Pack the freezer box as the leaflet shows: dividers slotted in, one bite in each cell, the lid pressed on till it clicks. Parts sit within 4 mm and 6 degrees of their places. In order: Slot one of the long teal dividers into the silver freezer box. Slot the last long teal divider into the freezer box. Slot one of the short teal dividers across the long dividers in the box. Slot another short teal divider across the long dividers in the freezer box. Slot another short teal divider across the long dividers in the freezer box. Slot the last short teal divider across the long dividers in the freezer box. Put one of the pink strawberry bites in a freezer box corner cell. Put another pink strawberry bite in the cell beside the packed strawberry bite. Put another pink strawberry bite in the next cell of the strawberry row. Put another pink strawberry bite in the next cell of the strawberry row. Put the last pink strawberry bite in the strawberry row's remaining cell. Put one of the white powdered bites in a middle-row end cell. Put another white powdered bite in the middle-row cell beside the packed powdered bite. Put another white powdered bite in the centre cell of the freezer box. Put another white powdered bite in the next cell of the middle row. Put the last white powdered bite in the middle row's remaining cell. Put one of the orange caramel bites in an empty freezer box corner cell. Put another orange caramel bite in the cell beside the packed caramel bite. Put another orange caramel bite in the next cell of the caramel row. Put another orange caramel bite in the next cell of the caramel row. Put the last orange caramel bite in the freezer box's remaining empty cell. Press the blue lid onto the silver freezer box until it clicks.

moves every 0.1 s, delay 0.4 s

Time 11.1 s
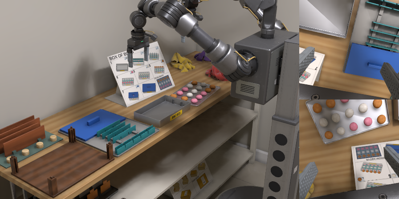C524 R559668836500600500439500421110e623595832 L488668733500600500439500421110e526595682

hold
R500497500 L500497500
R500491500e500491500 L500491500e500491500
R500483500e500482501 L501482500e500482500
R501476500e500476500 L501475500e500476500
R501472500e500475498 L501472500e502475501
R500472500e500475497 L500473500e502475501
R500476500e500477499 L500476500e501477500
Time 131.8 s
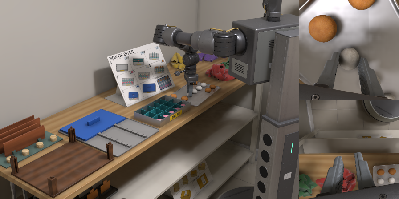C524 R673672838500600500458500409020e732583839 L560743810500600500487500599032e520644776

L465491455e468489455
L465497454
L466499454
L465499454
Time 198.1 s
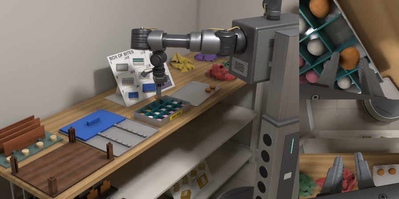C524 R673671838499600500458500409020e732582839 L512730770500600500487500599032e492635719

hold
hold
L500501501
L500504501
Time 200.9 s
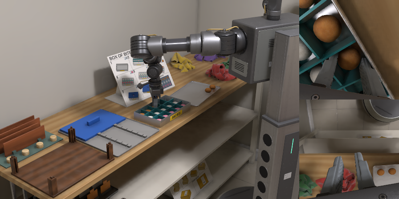C524 R673672838500600500458500409020e732582839 L508743764500600500487500599037e492641716

L540487532
L543495535
L543500534
L543500533
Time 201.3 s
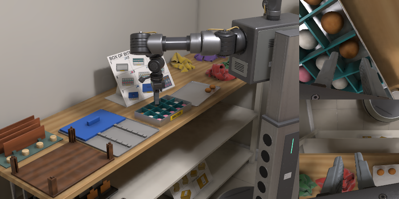C524 R672671838500600500458500409020e732582839 L512734767500600500487500599037e492638715

L543500533
L544500534e523499551
L544500534
L543499534
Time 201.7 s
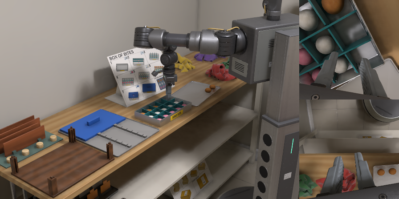C524 R673672838500600500458500409020e732582839 L530732781500600500487500599037e496636735

L544499534
L543500533
L543500534
L543500534e539498538
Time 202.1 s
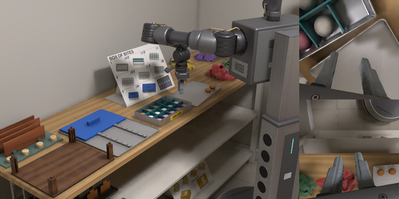C524 R673672838500600500458500409020e732582839 L548732795500600500487500599037e505637757

L543500534e543490537
L543501534e545492535
L542503532e544500529
L538506530
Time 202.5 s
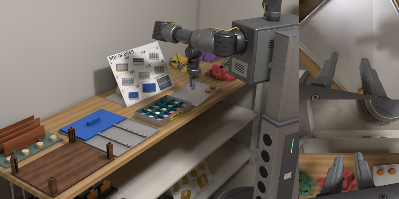C524 R673671838500600500458500409020e732582839 L565732809500600500487500599037e519639775

L529510523
L519514515
L509510507
hold
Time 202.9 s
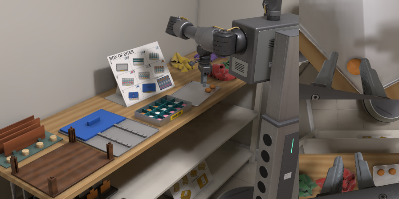C524 R673672838500600500458500409020e732582839 L583733823500600499487501599037e537637789

hold
hold
hold
L499508500500500500510
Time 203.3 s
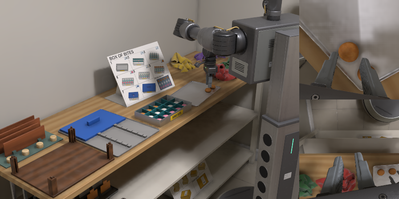C524 R673672838500600500458500409020e732582839 L590737829500600500487500599037e548641795

L499515499
L499516498
L499512499
L500507499
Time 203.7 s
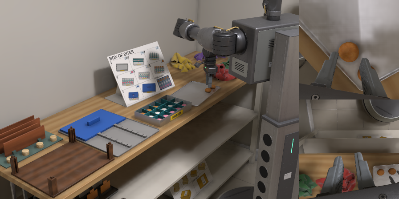C524 R673671838500600500458500409020e732582839 L590737829500600500487500599037e548641795

L500503500
L500500500
hold
hold
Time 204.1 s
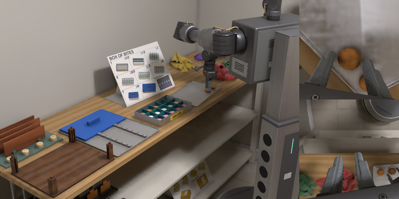C524 R673672838500600500458500409020e732582839 L589743828500600500487500599047e548645795

hold
L500500500500500500484
hold
hold
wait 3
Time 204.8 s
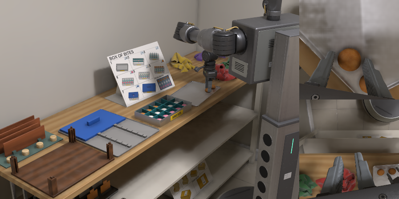C524 R673672838500600500458500409020e732582839 L590743828500600500487500599047e548646794

hold
hold
L500485500
L497471498
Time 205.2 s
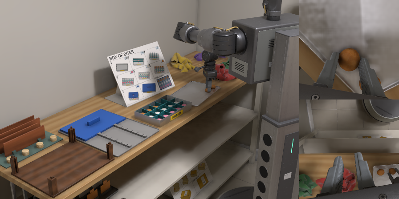C524 R673672838500600500458500409020e732582839 L590743828500600500487500599033e548646795

L486465490
L473470480e468474485
L462479473
L457489469
L455497467
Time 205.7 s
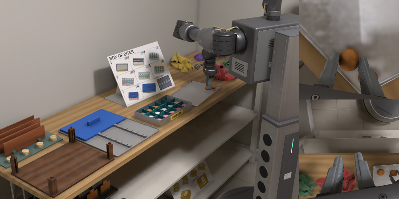C524 R673672838500600500458500409020e732582839 L589738828500600500487500599032e547642794

L455499467
L456500468
L456500468e463495462
L456500468e467494461
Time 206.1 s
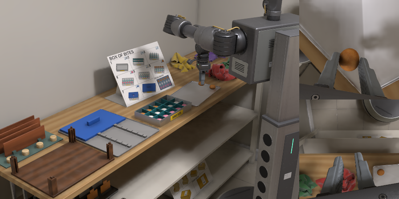C524 R673672838499600500458500409020e732582839 L576729818500600500487500599032e532634786

L456500468
L456500468
L455499468
L456500468
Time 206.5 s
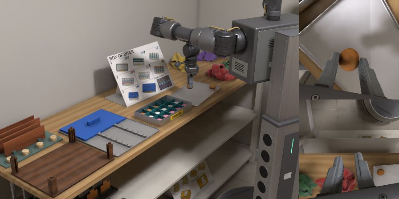C524 R673672838499600500458500409020e732582839 L557729805500600500487500599032e515633770

L457502468e478498451
L458505469e482500453
L461509472e486503458
L471515479e492508472
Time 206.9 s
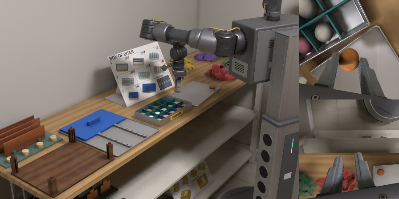C524 R673671838500600500458500409020e732582839 L539728791500600500487500599032e502632752

L482518487e495509484
L493512494
L498503499
hold
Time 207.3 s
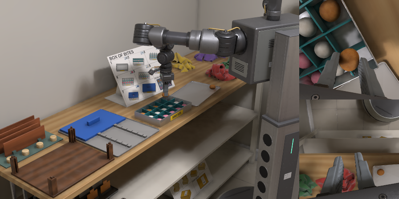C524 R673671838500600500458500409020e732582839 L522730779500600500487500599032e495632732

hold
hold
L502495501
L504492502500501500500
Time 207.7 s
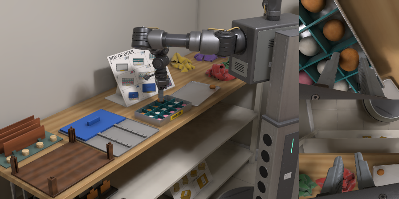C524 R673671838500600500458500409020e732582839 L517735775500600500487500599032e494635728

L504497503500502500500
L503505501
L501507500
hold
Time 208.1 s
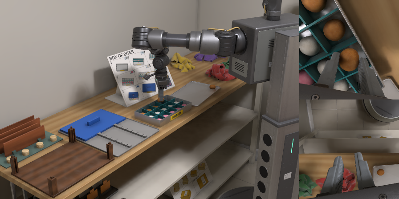C524 R673671838500600500458500409020e732582839 L517735775500600500487500599032e494635728

hold
hold
hold
hold
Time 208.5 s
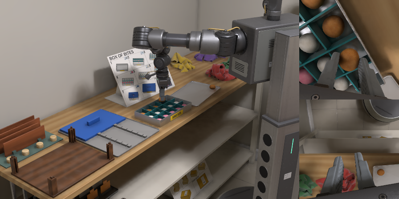C524 R673672838500600500458500409020e732582839 L518735776500600500489500599032e494635730

hold
L500502500
L500504500
L500505500
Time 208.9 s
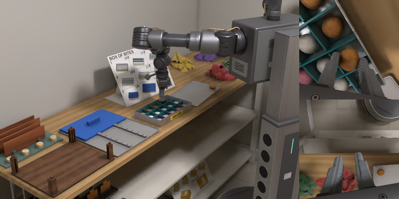C524 R673671838500600500458500409020e732582839 L518735776500600500489500599032e494635730

L500506500
L500506500
L500505500
L500505500
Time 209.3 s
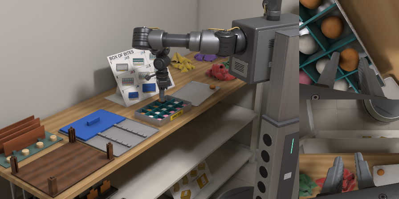C524 R673671838500600500458500409020e732582839 L518736776500600500489500599032e494636730

L500505500
L500500500
hold
hold
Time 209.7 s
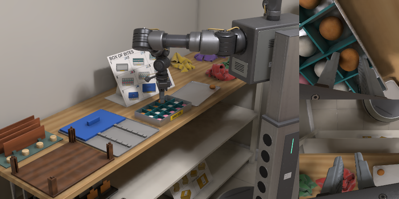C524 R673671838500600500458500409020e732582839 L518739776500600500489500599032e494637730

hold
hold
hold
L500498500
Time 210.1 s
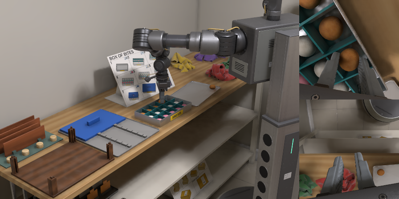C524 R673672838500600500458500409020e732582839 L518739776500600499489501599032e494637731

L500496500
L500496500
hold
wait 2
L500501500
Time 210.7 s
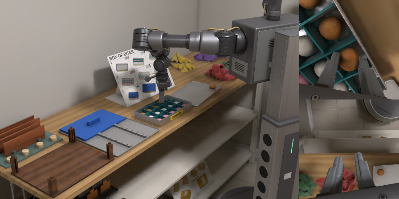C524 R673672838500600500458500409020e732582839 L518738776500600500489500599032e494637730

L501503500501501500500
L501505500
L501506500
L500500500
hold
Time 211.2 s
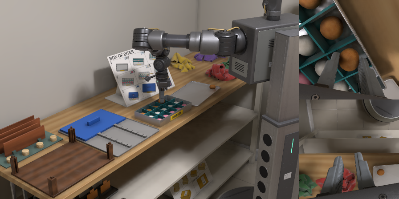C524 R673671838500600500458500409020e732582839 L518738776500600500489500599032e494637730

hold
hold
hold
hold
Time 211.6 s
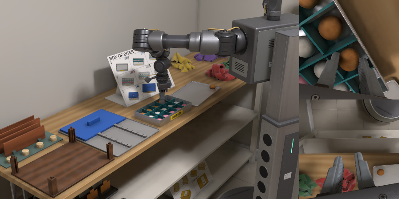C524 R673672838500600500458500409020e732582839 L518739776500600500490500600032e494638730

hold
L500498501
L500496500
L501496500
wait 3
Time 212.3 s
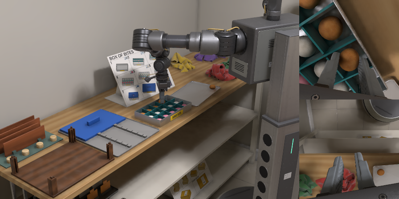C524 R673672838500600500458500409020e732582839 L518738776500600501490499599032e494637730

L500501500
L500503500
L500505500
L500506500
L500506500
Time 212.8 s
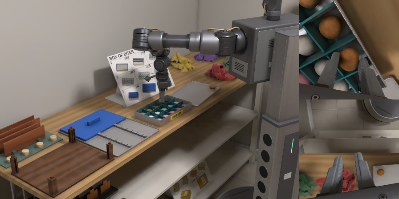C524 R673671838500600500458500409020e732582839 L518738776500600501490499599032e494637730

L500505500
L500505500
L500505500
L500506499
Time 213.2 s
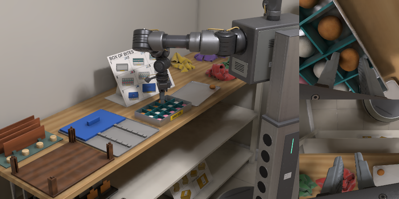C524 R673671838500600500458500409020e732582839 L518740776500600500490500599032e494638730

L500506500
L500504500
hold
hold
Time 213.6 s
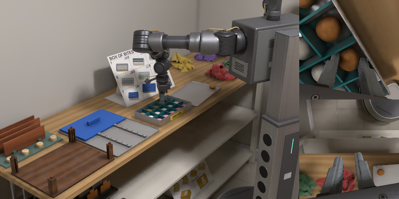C524 R673671838500600500458500409020e732582839 L518742776500600501490499599032e494639730

L500500500499500500505
hold
L500500500500500500500
hold
L500497500
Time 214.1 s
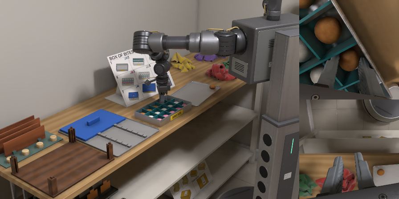C524 R673672838500600500458500409020e732582839 L518743776500600501490499599032e494640731

L500485500
L502473502
L514471511
L528478522e509486530
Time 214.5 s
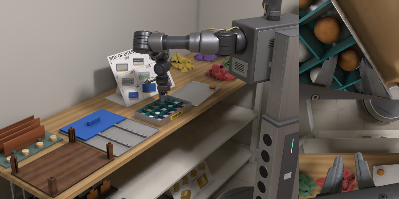C524 R673672838500600500458500409020e732582839 L518743776500600500490500599037e494640731

L538487531
L542496534
L543500534
L543500534
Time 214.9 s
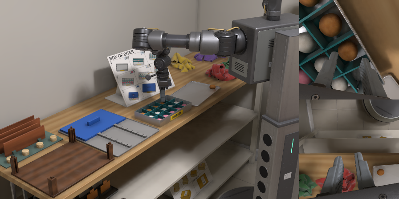C524 R672671838500600500458500409020e732582839 L520735778500600500490500599037e494636731

L542500534e529500547
L542500534
L543499535
L543499535
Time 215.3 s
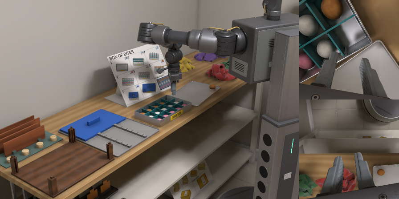C524 R673672838500600500458500409020e732582839 L537732791500600500490500599037e502635751

L543500534
L542500534
L542500534e541502533
L542500534e543500531
